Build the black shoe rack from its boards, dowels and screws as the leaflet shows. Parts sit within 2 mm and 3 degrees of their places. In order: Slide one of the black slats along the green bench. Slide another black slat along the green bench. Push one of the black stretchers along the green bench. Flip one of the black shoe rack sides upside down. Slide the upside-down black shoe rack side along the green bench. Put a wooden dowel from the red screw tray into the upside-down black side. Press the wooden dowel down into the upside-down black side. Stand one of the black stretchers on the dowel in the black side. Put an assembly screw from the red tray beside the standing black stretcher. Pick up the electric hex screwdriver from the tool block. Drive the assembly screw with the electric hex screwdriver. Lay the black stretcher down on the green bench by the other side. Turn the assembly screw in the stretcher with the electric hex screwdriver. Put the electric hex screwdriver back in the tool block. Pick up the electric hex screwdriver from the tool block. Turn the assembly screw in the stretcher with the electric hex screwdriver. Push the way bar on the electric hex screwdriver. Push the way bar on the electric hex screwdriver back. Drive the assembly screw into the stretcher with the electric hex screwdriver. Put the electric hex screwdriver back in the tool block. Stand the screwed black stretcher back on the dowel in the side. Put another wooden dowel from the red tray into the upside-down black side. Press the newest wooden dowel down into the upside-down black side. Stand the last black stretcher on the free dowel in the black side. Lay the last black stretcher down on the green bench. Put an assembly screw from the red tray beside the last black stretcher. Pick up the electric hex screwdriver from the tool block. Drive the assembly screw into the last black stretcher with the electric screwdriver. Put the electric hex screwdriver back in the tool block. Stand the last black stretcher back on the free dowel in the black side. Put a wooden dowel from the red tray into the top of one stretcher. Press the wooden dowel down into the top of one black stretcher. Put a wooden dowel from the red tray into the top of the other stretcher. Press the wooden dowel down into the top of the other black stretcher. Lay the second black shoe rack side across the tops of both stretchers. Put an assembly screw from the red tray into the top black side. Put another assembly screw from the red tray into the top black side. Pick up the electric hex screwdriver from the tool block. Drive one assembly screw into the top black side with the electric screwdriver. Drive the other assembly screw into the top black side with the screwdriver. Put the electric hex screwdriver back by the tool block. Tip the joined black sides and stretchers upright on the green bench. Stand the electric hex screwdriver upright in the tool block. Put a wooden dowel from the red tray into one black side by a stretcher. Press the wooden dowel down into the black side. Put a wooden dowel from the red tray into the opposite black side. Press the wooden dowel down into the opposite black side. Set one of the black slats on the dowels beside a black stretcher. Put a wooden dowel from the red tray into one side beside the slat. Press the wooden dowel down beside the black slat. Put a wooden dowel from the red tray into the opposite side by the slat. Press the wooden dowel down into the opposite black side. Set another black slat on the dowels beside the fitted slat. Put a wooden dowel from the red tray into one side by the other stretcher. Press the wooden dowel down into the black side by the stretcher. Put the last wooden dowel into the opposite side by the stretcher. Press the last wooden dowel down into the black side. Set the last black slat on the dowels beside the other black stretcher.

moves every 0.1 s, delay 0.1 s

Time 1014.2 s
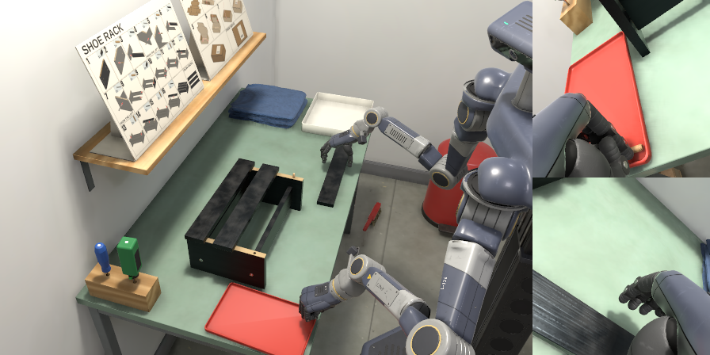C537 R571758603500600500405500531080t515499624i521594626m504594626r488595621l473596607e651728548 L534766441499600500599500485000t521456580i518452625m506456575r490460567l478461559e579688365

L501502500
L500502500
L499501500
L498500501
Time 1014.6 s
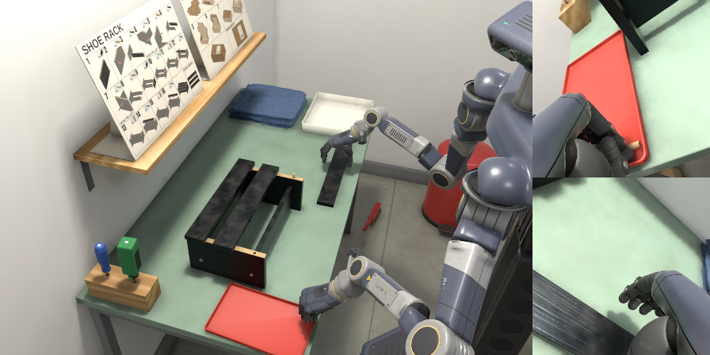C537 R571758603500600500405500531080t515499624i521594626m504594626r488595621l473596607e651728548 L534767441500600500599500485000t521456580i518452625m506456575r490460567l478461559e579688365

L497500502
L496500502
L494499503
L492499503
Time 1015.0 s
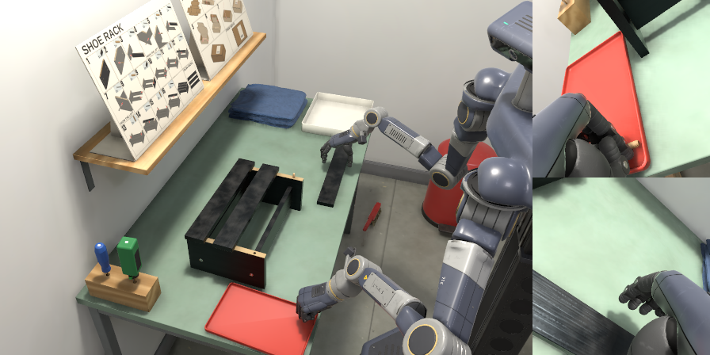C537 R571758603500600500405500531080t515499624i521594626m504594626r488595621l473596607e651728548 L532767442500600500599500485000t521456580i518452625m506456575r490460567l478461559e578689366

L491500503
L491499504
L491499504
L491499503
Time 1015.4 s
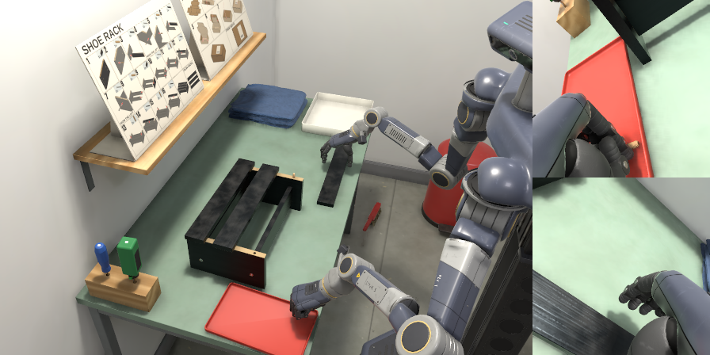C537 R571758603500600500405500531080t515499624i521594626m504594626r488595621l473596607e651728548 L528767444500600500599500485000t521456580i518452625m506456575r490460567l478461559e575689368

L493499503e492498505
L494500502
L496500502
L499499501
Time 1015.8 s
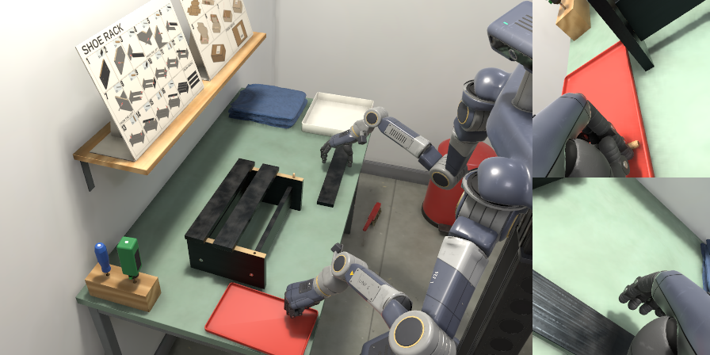C537 R571758603500600500405500531080t515499624i521594626m504594626r488595621l473596607e651728548 L525767445500600500599500485000t521456580i518452625m506456575r490460567l478461559e573688370

L501496499
L503492499
L503486499
L501482500
